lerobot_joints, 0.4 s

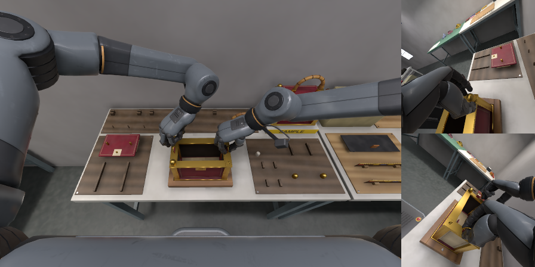R joints 96 78 -122 121 -43 27 107, 394 -88 926, 1 1 -100, 0 100 1, 0, tips 16 37 123, 24 54 125, 6 52 123, -14 42 57. L joints 95 38 -104 87 -71 100 8, 438 89 931, 1 0 -100, 60 -80 0, 25, tips 16 -27 123, 25 -68 125, 6 -68 125, -13 -40 67. Torso joints 661. Base. Head 0 55. Camera 122 0 1405, 57 0 -82, 0 -100 0
{"right_j1.pos": 96.0, "right_j2.pos": 77.7, "right_j3.pos": -121.7, "right_j4.pos": 120.6, "right_j5.pos": -43.1, "right_j6.pos": 26.6, "right_j7.pos": 107.2, "right_grip.pos": 0, "right_thumb_x.pos": 16.3, "right_thumb_y.pos": 36.9, "right_thumb_z.pos": 123.2, "right_index_x.pos": 24.1, "right_index_y.pos": 54.5, "right_index_z.pos": 125.0, "right_middle_x.pos": 5.6, "right_middle_y.pos": 52.2, "right_middle_z.pos": 123.2, "right_ring_x.pos": -13.5, "right_ring_y.pos": 42.3, "right_ring_z.pos": 56.8, "left_j1.pos": 95.5, "left_j2.pos": 38.3, "left_j3.pos": -103.6, "left_j4.pos": 87.2, "left_j5.pos": -70.9, "left_j6.pos": 99.7, "left_j7.pos": 8.2, "left_grip.pos": 26, "left_thumb_x.pos": 16.4, "left_thumb_y.pos": -26.5, "left_thumb_z.pos": 123.2, "left_index_x.pos": 25.4, "left_index_y.pos": -67.9, "left_index_z.pos": 125.0, "left_middle_x.pos": 5.6, "left_middle_y.pos": -67.7, "left_middle_z.pos": 124.6, "left_ring_x.pos": -13.1, "left_ring_y.pos": -40.4, "left_ring_z.pos": 66.8, "t1.pos": 661.0, "forward.pos": 0.0, "left.pos": 0.0, "turn_left.pos": 0.0, "pan.pos": -0.1, "tilt.pos": 55.0}

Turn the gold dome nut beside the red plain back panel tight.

{"right_j1.pos": 95.7, "right_j2.pos": 77.5, "right_j3.pos": -121.9, "right_j4.pos": 120.4, "right_j5.pos": -43.3, "right_j6.pos": 26.5, "right_j7.pos": 106.9, "right_grip.pos": 0, "right_thumb_x.pos": 23.8, "right_thumb_y.pos": 74.4, "right_thumb_z.pos": 103.2, "right_index_x.pos": 22.2, "right_index_y.pos": 27.8, "right_index_z.pos": 110.2, "right_middle_x.pos": 5.6, "right_middle_y.pos": 35.0, "right_middle_z.pos": 112.2, "right_ring_x.pos": -13.3, "right_ring_y.pos": 41.5, "right_ring_z.pos": 57.3, "left_j1.pos": 95.3, "left_j2.pos": 37.8, "left_j3.pos": -103.7, "left_j4.pos": 86.5, "left_j5.pos": -71.4, "left_j6.pos": 99.9, "left_j7.pos": 6.6, "left_grip.pos": 16, "left_thumb_x.pos": 16.4, "left_thumb_y.pos": -30.5, "left_thumb_z.pos": 124.2, "left_index_x.pos": 24.4, "left_index_y.pos": -61.9, "left_index_z.pos": 125.0, "left_middle_x.pos": 5.6, "left_middle_y.pos": -62.7, "left_middle_z.pos": 124.6, "left_ring_x.pos": -13.1, "left_ring_y.pos": -40.4, "left_ring_z.pos": 67.0, "t1.pos": 660.8, "forward.pos": 0.0, "left.pos": 0.0, "turn_left.pos": 0.0, "pan.pos": 0.1, "tilt.pos": 55.0}
